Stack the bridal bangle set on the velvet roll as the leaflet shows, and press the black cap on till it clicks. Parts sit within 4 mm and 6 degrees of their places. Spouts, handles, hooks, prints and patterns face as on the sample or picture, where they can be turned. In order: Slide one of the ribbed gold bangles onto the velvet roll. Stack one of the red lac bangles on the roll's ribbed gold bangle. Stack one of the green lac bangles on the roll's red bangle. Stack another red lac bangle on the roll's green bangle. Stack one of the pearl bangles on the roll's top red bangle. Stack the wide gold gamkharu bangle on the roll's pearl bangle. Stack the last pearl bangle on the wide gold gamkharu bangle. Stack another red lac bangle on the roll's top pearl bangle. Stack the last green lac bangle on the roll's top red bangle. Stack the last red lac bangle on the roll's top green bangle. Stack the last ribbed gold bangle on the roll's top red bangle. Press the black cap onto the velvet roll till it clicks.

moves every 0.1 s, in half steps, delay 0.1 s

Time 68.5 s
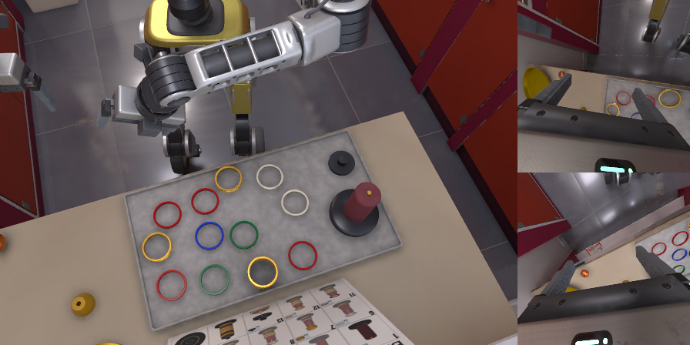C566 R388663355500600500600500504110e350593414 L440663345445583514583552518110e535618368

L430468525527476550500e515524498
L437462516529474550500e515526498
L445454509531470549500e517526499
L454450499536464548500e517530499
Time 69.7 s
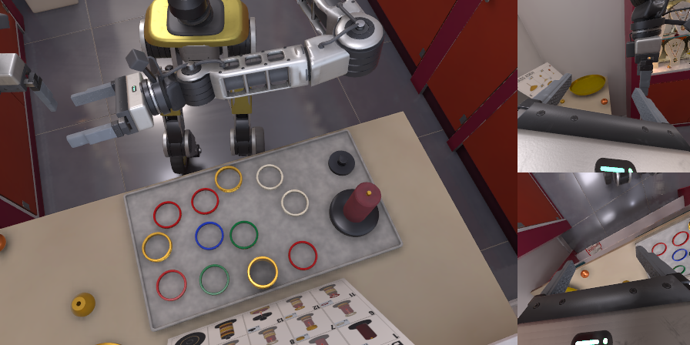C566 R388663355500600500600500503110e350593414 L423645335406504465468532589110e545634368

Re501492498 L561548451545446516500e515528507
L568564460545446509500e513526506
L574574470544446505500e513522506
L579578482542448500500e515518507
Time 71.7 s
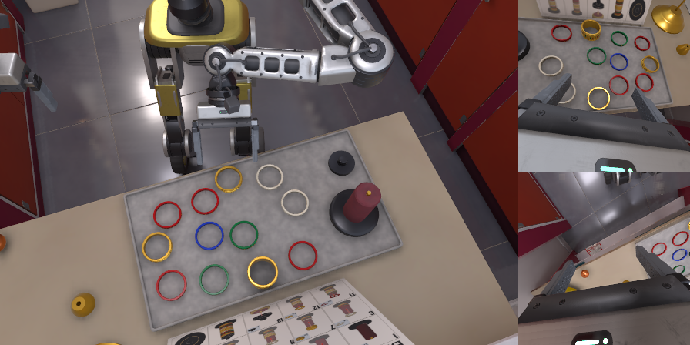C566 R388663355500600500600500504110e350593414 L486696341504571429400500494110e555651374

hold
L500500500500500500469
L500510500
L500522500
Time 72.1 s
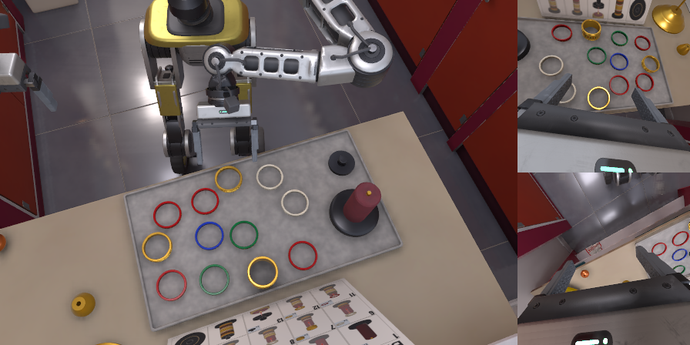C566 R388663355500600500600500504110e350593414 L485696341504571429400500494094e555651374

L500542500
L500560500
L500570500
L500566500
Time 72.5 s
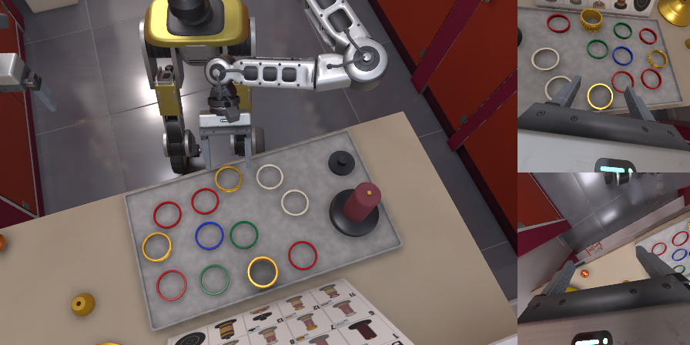C566 R388663355500600500600500503110e350593414 L485707341504571429400500494079e554655375

L500550500
L500530500
L500514500
hold
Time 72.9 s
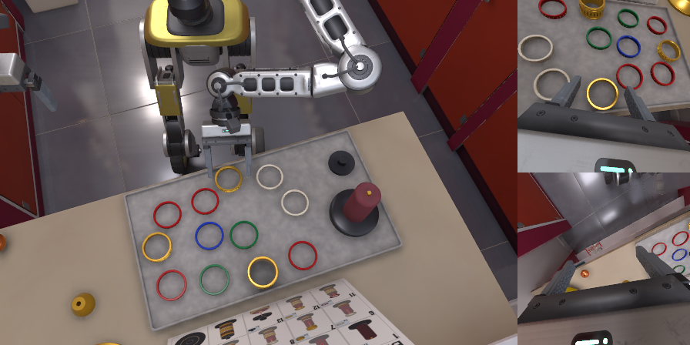C566 R388663355500600500600500503110e350593414 L485716341504571429400500494079e553661376

hold
hold
L498506499
L497514497
L495522496
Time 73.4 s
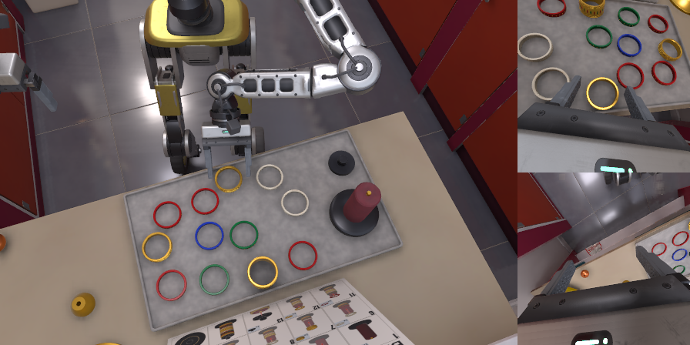C566 R388663355500600500600500503110e350593414 L485717341504571429400500494079e553662376

L495526496
L497528497
L499528498
L500522500
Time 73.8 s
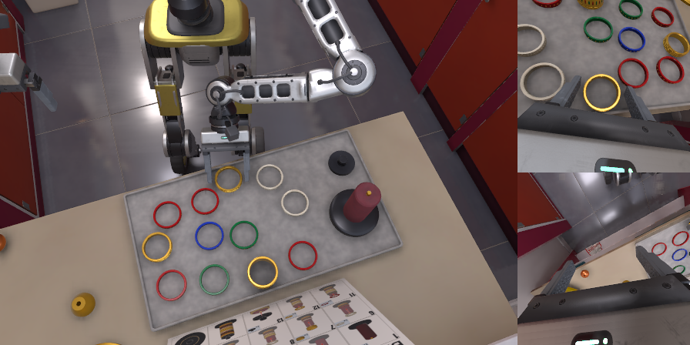C566 R388663355500600500600500503110e350593414 L484723340504571429400500494079e552664376

L499518502
hold
hold
hold
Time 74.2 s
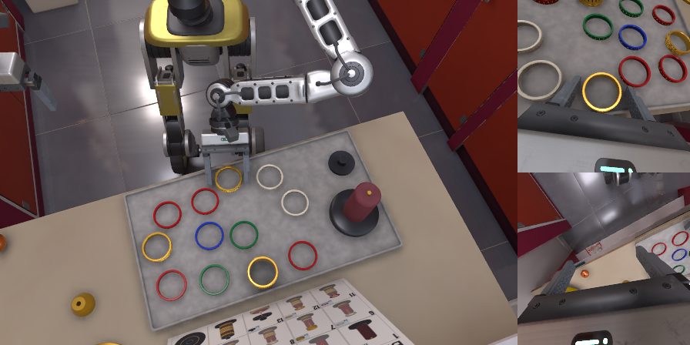C566 R388663355500600500600500503110e350593414 L484724340504570428400500494079e551666376

hold
L501506502
L501500502504500501495
L502498501
L500498500502500501495
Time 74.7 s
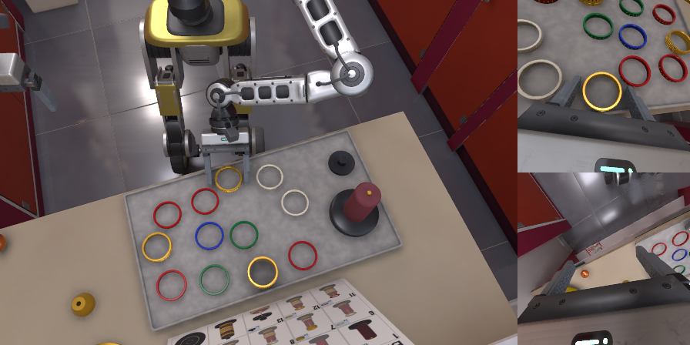C566 R388663355500600500600500504110e350593414 L484724340504570429400500494077e551666377

L501498498500500500495
L501500498500500500495
L500500500500500500495
L500500500500500500495
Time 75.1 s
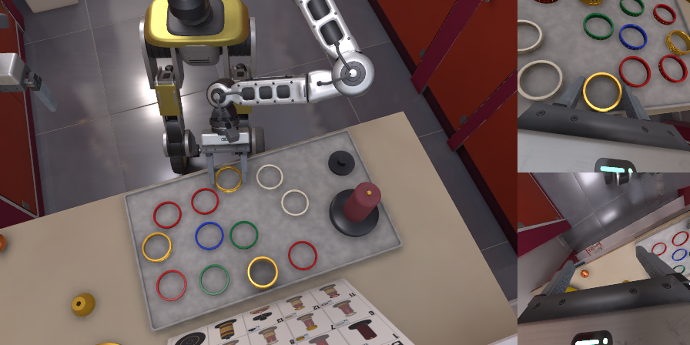C566 R388663355500600500600500503110e350593414 L484724340504571429400500494067e552665377

hold
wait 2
L500490500
L502478499
L516462496
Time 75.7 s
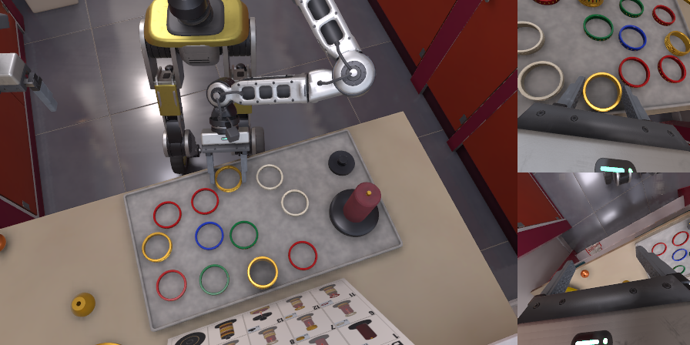C566 R388663355500600500600500503110e350593414 L484723340504571429400500495067e552665376

L534450491
L560448482
L580450478
L589448475
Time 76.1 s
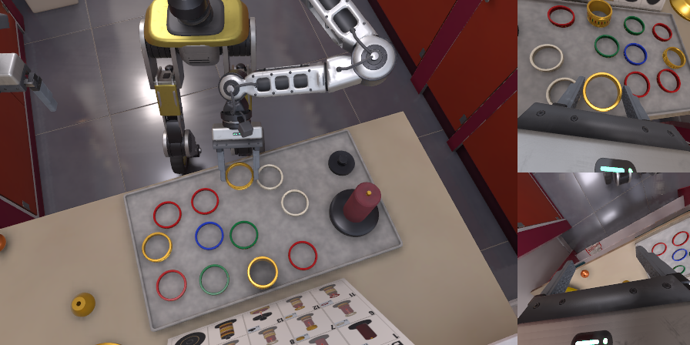C566 R388663355500600500600500504110e350593414 L494713337504571429400500494067e560658379

L592448473
L594448474
L594448474
L592448473
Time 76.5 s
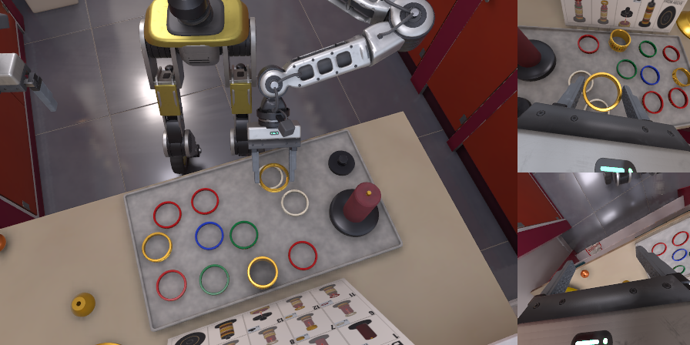C566 R388663355500600500600500503110e350593414 L514701332503571429400500495067e576648394

L592448473
L594448474
L594452474
L595460474
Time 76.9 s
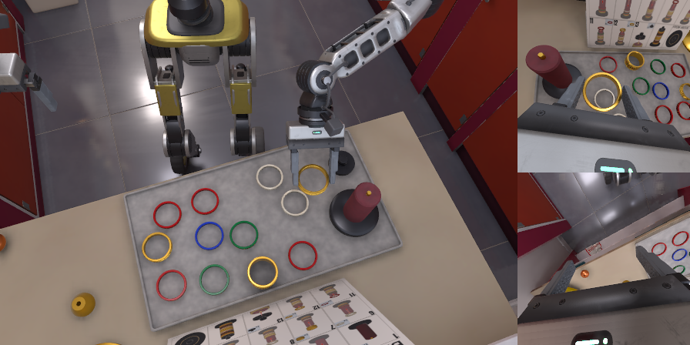C566 R388663355500600500600500503110e350593414 L537689325503571429400499495067e586641414

L595470474
L587482476
L573494478
L551500484
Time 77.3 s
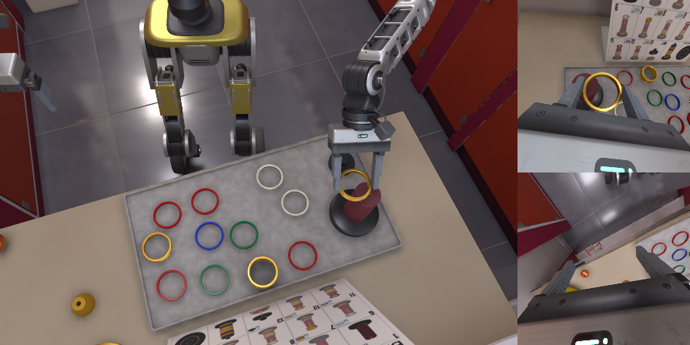C566 R388663355500600500600500503110e350593414 L554684320503571429400499495067e588640421

L531504493
L513508498
L504512499
L500512500
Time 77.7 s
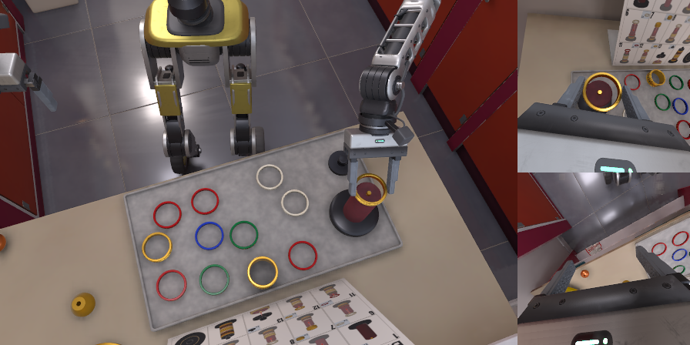C566 R388663355500600500600500503110e350593414 L560686319504571429400500494067e588640422

L498508499
hold
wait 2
L502502499
L504506499
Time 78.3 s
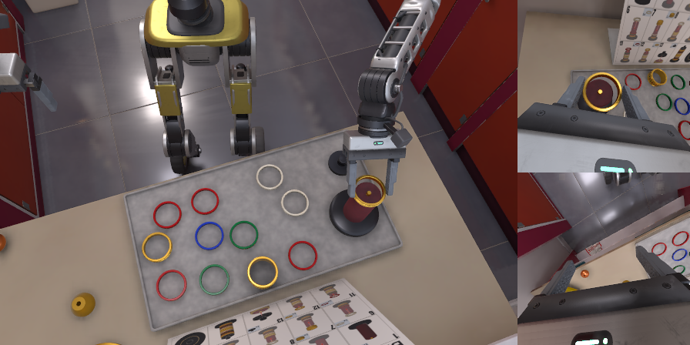C566 R388663355500600500600500503110e350593414 L559687319504571429400500494067e588641422

L504506499
L502506501
L500512500
L500522500
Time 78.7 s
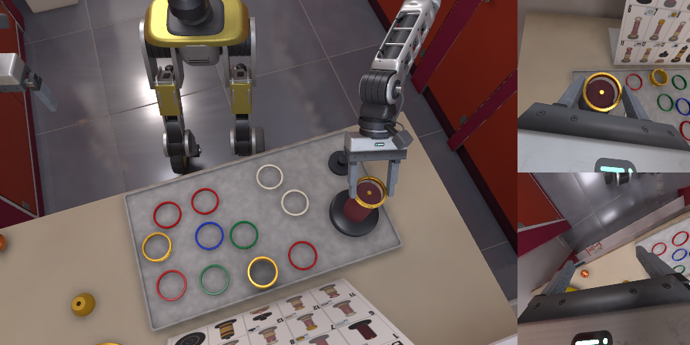C566 R388663355500600500600500504110e350593414 L560688318504571429400500494067e588641422

L500538500
L500552500
L500566500
L500572500e497508482
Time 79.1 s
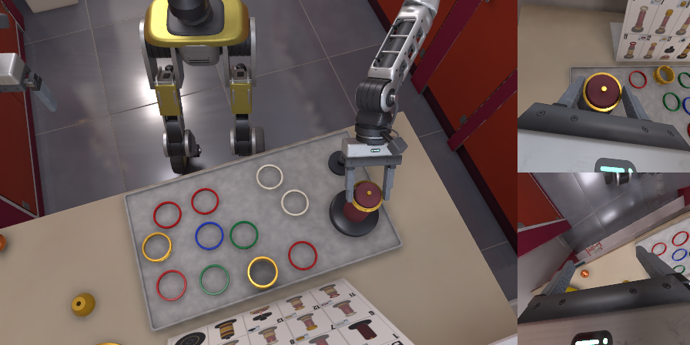C566 R388663355500600500600500504110e350593414 L560696318504571429400500494067e588642421

L500574500
L500568500
L499562502
L500550500
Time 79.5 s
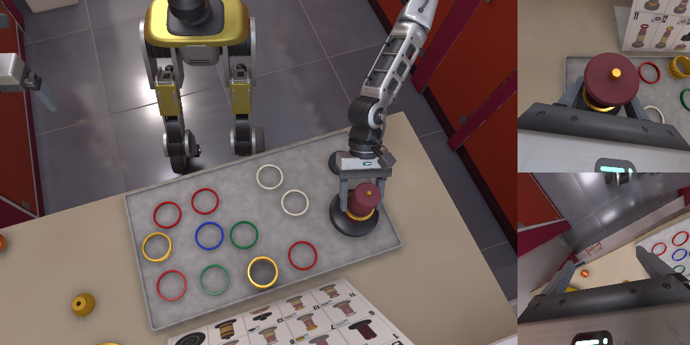C566 R388663355500600500600500504110e350593414 L560711318504571429400500495067e587645417

L500534500
L500520500
L500508500
hold
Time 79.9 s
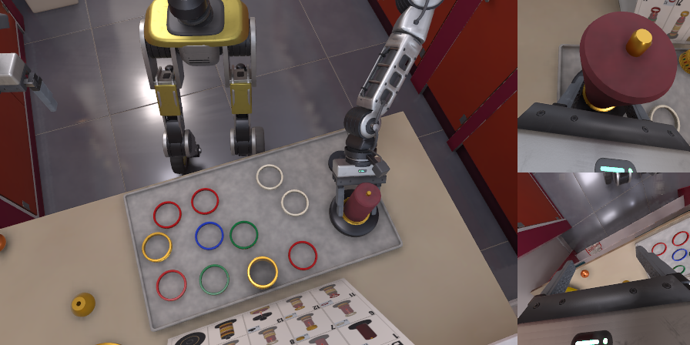C566 R388663355500600500600500503110e350593414 L560720318504571429400500494067e586647415

hold
L500502500500500500510
L500502500500500500509
hold
hold
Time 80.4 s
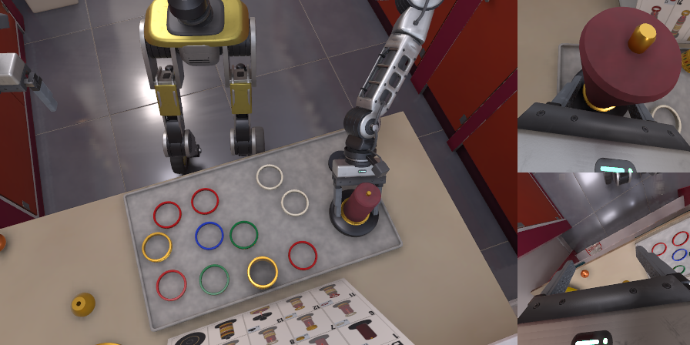C566 R388663355500600500600500503110e350593414 L560720318504570429400500494077e586648415

L499498504
L498494512
L498488527
L499482546
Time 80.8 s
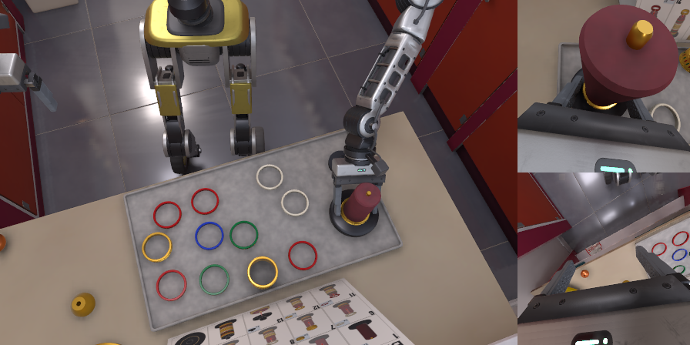C566 R388663355500600500600500503110e350593414 L560719320504571429400500495076e586647416

L493478558
L483476564
L467482553
L451490529
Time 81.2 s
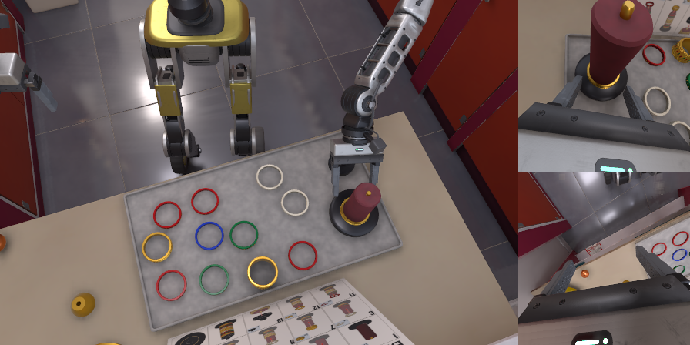C566 R388663355500600500600500504110e350593414 L557714333504570429400500494076e589645428

L435500499500498500500
L423506473
L424508448502496501500e475518403
L436506427
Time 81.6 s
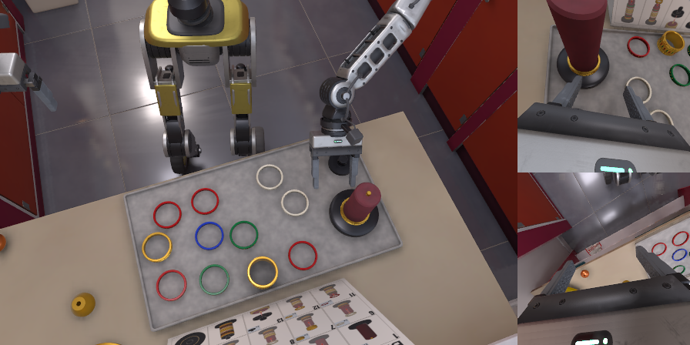C566 R388663355500600500600500503110e350593414 L545714332504570429400500493076e588647420

L453502413501498498500
L468502407500498500500
L475502403
L477502403500498500500
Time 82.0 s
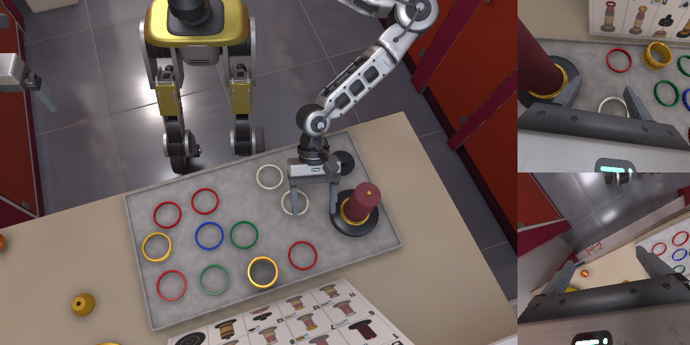C566 R388663355500600500600500504110e350593414 L534715315506571430400500491076e579650400

L480506415
L483516430
L489522453
L494522477
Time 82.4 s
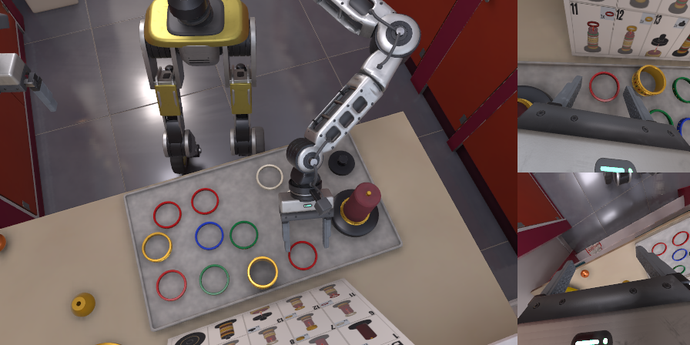C566 R388663355500600500600500503110e350593414 L529717296507571430400500490076e569652386

L498516493
L501508498
hold
hold
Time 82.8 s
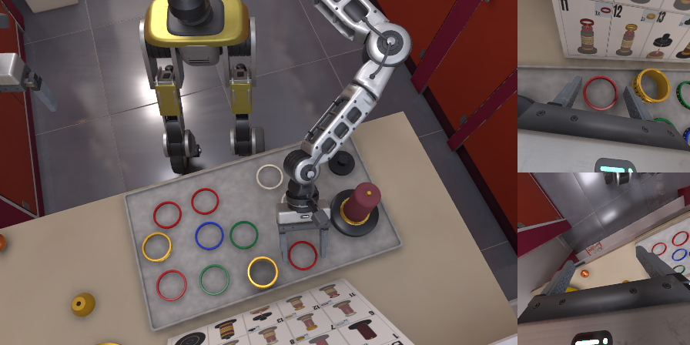C566 R388663355500600500600500504110e350593414 L528721293507571430400500490076e566654384

hold
L500508500
L501514498
L501516498
L502514499
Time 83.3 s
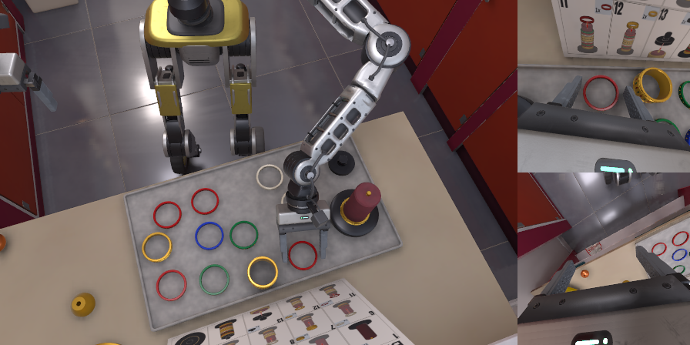C566 R388663355500600500600500503110e350593414 L528722293507571430400500490076e566655384

L502510501
hold
hold
L500500500500498500495
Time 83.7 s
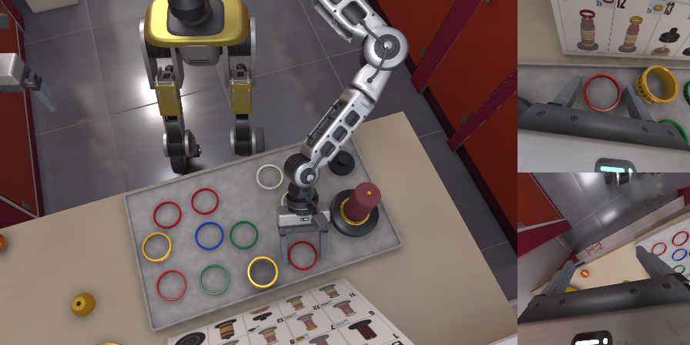C566 R388663355500600500600500503110e350593414 L529724293507571430400500490076e565656383

hold
L498500499500500500495
hold
L500500500500500500495
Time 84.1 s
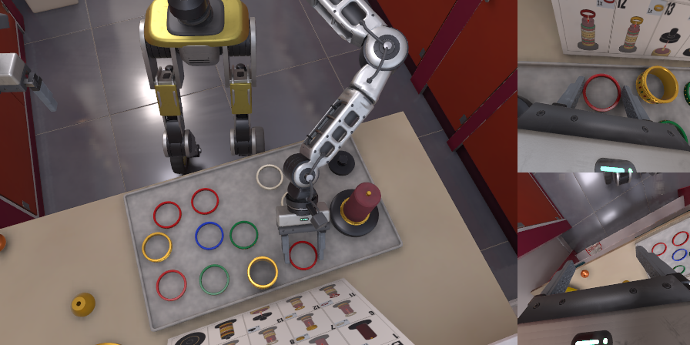C566 R388663355500600500600500503110e350593414 L528724293507571430401500490067e565656383

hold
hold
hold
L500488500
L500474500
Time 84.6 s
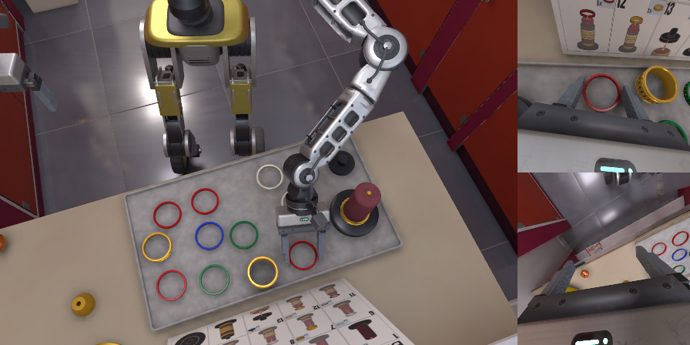C566 R388663355500600500600500503110e350593414 L528724293507571430401500490067e565656383

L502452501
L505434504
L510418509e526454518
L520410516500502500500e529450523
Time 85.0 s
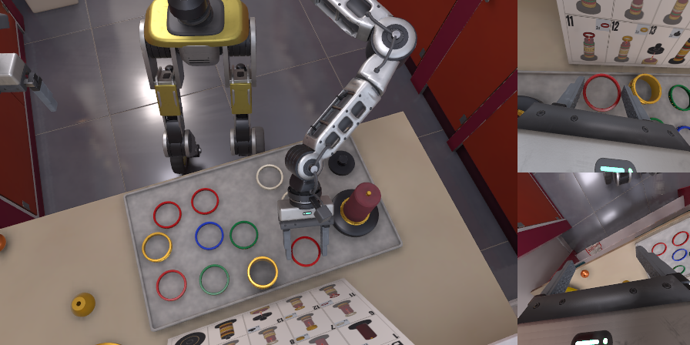C566 R388663355500600500600500503110e350593414 L529712293507571430401500490068e568652385

L532410526
L542412534500502500500
L552422543500502500500
L560432549500502500500
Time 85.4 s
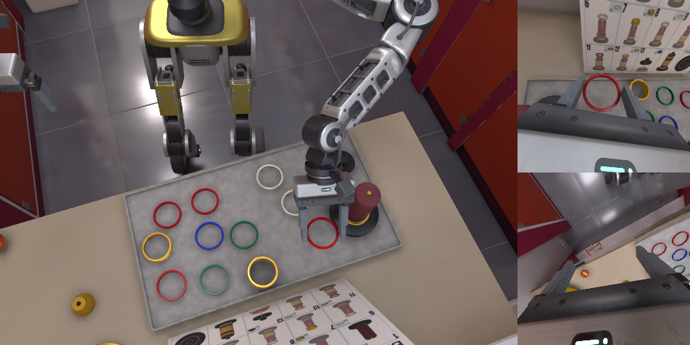C566 R388663355500600500600500503110e350593414 L538691301506571429400500491067e578640396

L571452555500504500500
L574474558
L569494556500502500500
L559506547500502500500
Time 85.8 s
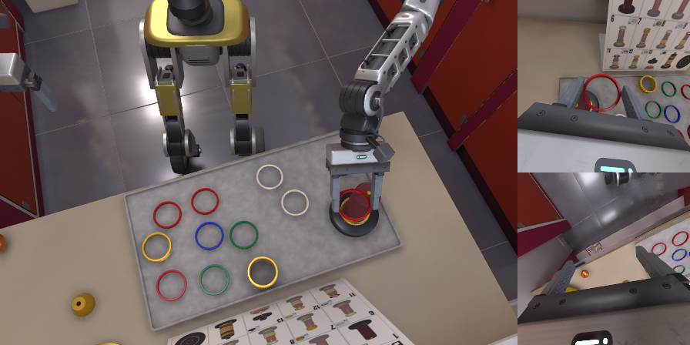C566 R388663355500600500600500503110e350593414 L554684313505570429400500493067e586639415

L540510533
L525508520500502500500
L512510510
L503512503
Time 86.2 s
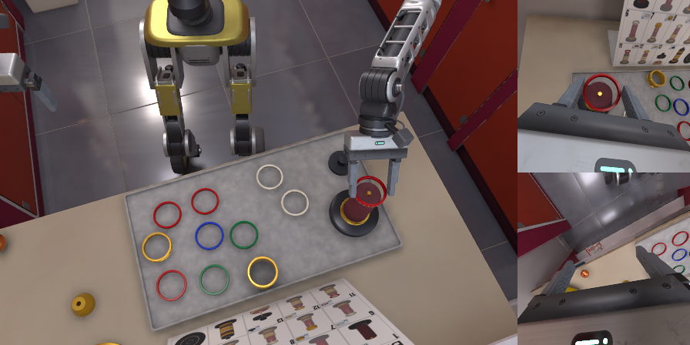C566 R388663355500600500600500503110e350593414 L560686318504570429400500495067e588640422

L500510500
L501506498
L501504498
hold
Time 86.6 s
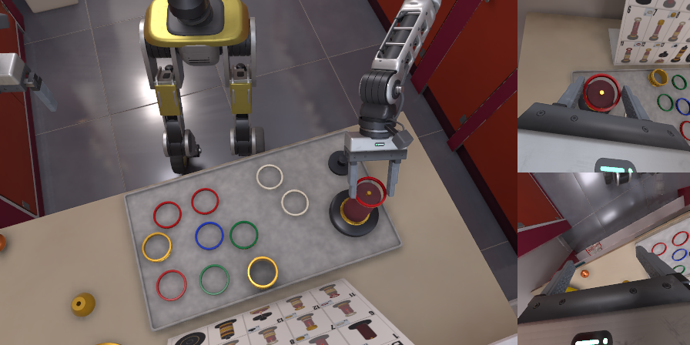C566 R388663355500600500600500503110e350593414 L560688318504570429400500495067e588640422

hold
hold
L499508502
L499518502
L500536500
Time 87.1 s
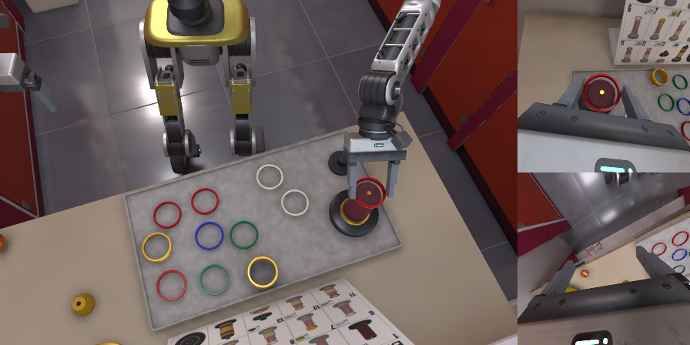C566 R388663355500600500600500503110e350593414 L560689318504570429400500495067e588640422

L500550500
L500560500
L500566500
L498570499
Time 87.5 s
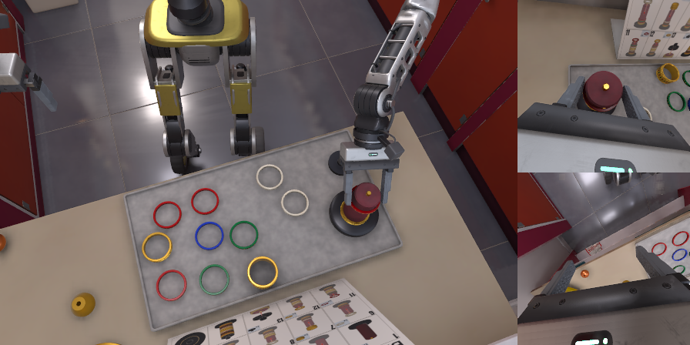C566 R388663355500600500600500504110e350593414 L560700318504570429400500495067e588642420

L500568500
L499556502
L499544502
L500530500
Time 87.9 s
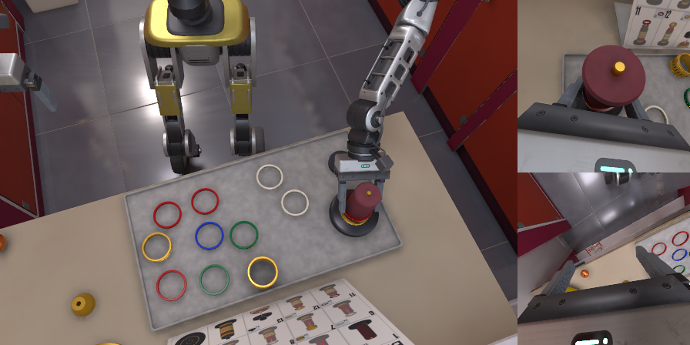C566 R388663355500600500600500504110e350593414 L560714318504570429400500495067e587645417

L500518500
L500508500
hold
L500502500502500501500
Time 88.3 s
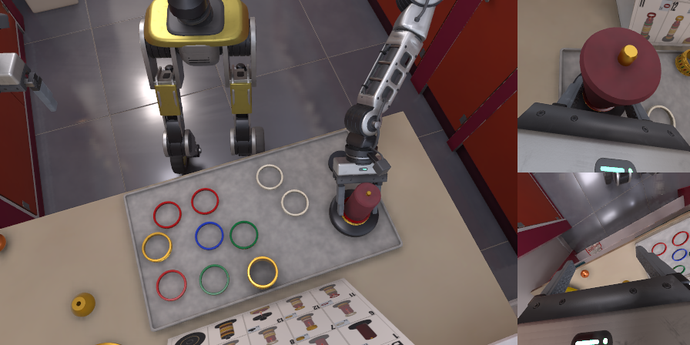C566 R388663355500600500600500503110e350593414 L560717318504570429400500495067e586647416

hold
hold
L500500500500500500510
L500500500500500500509
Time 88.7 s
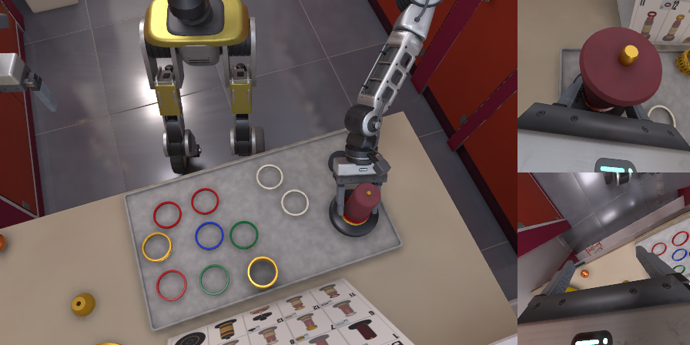C566 R388663355500600500600500503110e350593414 L560717318504571429400500495067e586647416

hold
hold
L501500502
L502496509
L498492520
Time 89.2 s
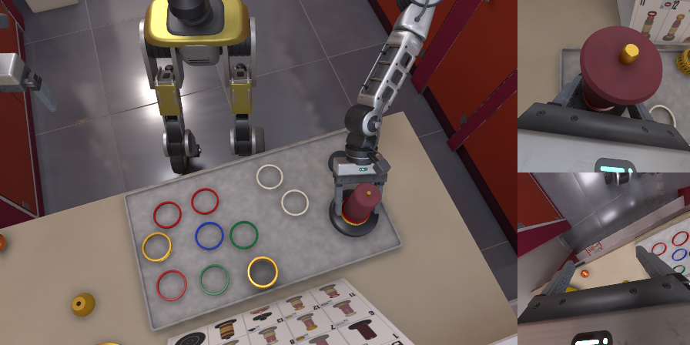C566 R388663355500600500600500503110e350593414 L560717319504571429400500495076e586647416

L495484538
L492480554500498500500
L482480553500494500500
L468484543500490500500
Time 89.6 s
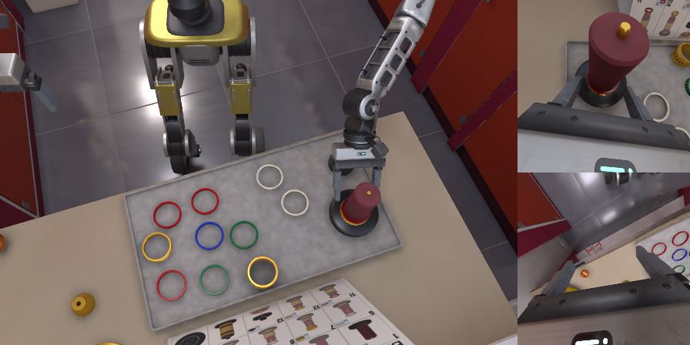C566 R388663355500600500600500504110e350593414 L559713328505571429400500494076e588645423

L452494519500482500500
L439502496500478500500e485510433
L423508479500472500500
L414510472500468500500
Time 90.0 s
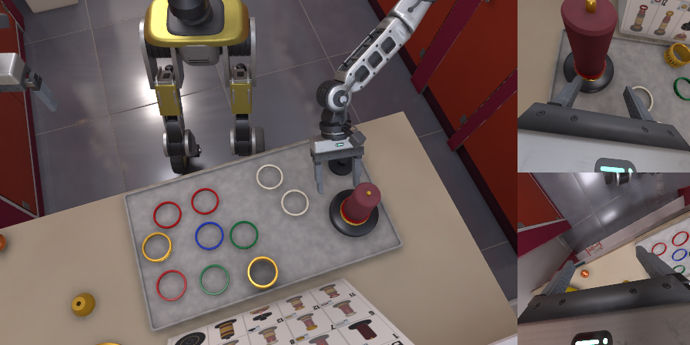C566 R388663355500600500600500503110e350593414 L545713330517571431403500477076e586647413

L409514468500466500500
L411512463500466500500
L410506458500468500500
L411504456500468500500
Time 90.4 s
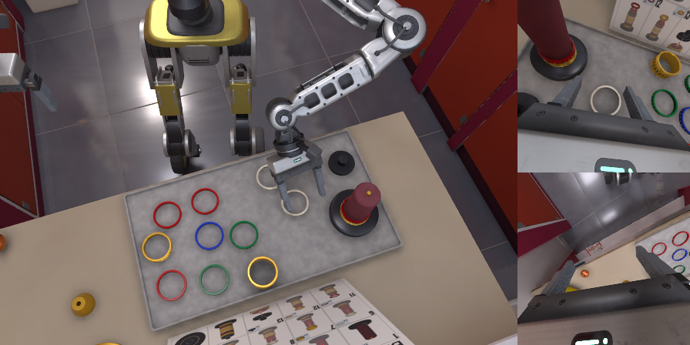C566 R388663355500600500600500503110e350593414 L528715323531571436410500456076e574653393

L412502453500470500500
L413500451500472500500
L416500454500472500500
L423504458500474500500
